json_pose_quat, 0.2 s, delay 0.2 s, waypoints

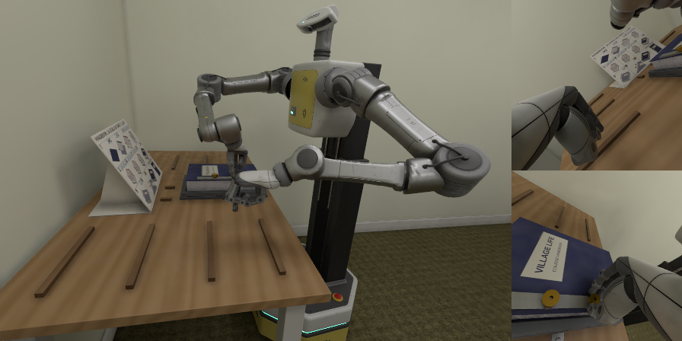R 399 28 845, 0 -1 -100, -57 -82 0, 15, tips 16 34 133, 26 65 135, 7 66 135, -11 47 60. L 469 365 863, 35 -13 -93, -87 32 -38, 0, tips 22 -47 87, 19 -52 134, 6 -47 80, -11 -43 72. Base. Camera 619 976 1180, -29 -90 -31, -95 29 6
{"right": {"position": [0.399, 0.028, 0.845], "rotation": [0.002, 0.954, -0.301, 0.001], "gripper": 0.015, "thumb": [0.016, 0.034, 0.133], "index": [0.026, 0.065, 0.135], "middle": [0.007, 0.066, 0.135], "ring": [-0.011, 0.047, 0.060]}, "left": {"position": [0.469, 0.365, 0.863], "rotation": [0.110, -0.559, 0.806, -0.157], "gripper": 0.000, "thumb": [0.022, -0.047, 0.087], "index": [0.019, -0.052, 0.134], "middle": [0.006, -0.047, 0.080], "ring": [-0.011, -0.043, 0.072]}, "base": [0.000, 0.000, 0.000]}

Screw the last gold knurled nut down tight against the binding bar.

{"right": {"position": [0.397, 0.030, 0.845], "rotation": [-0.001, 0.807, -0.591, 0.003], "gripper": 0.001, "thumb": [0.017, 0.062, 0.123], "index": [0.024, 0.053, 0.131], "middle": [0.006, 0.053, 0.129]}, "left": {"rotation": [0.107, -0.557, 0.808, -0.157], "thumb": [0.022, -0.048, 0.086], "middle": [0.006, -0.046, 0.081], "ring": [-0.011, -0.043, 0.071]}, "base": [0.000, 0.000, 0.001]}
